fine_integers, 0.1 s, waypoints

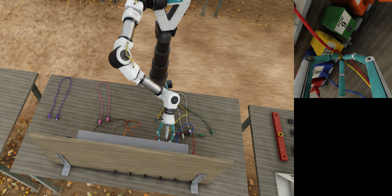R 748 -192 103, 67 -25 -70, -66 24 -72, 11, tips 0 -20 199, 7 0 197, -8 0 197. Base. Camera 1186 -473 1426, -50 16 -85, 23 97 5
74766,-19232,10282,-14612,20821,-8810,1051,0,-2001,19947,736,49,19716,-757,49,19704,0,0,0

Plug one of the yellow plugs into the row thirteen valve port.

76334,-20022,10709,-14662,20908,-8652,1531,0,-1994,19950,-1049,-179,19008,1046,-171,18992,1,61,1
